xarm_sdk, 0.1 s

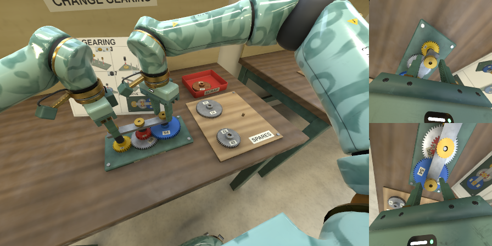R 530 -68 106, -1 0 -100, 84 54 -1, 43. L 529 91 104, 0 0 -100, 94 35 0, 43. Base. Camera 217 -27 414, 62 -23 -75, -35 -94 0
right.set_servo_cartesian([530.3, -68.2, 106.2, -179.5, -0.1, 122.8])
right.set_gripper_position(336)
left.set_servo_cartesian([529.1, 91.1, 103.8, 179.8, 0.0, 110.6])
left.set_gripper_position(336)
base.move(0.0, 0.0, 0.0)

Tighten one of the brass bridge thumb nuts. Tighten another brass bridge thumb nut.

right.set_servo_cartesian([530.2, -68.1, 106.4, -179.4, -0.1, 104.0])
right.set_gripper_position(197)
left.set_servo_cartesian([528.8, 91.4, 104.2, 179.9, 0.0, 91.8])
left.set_gripper_position(197)
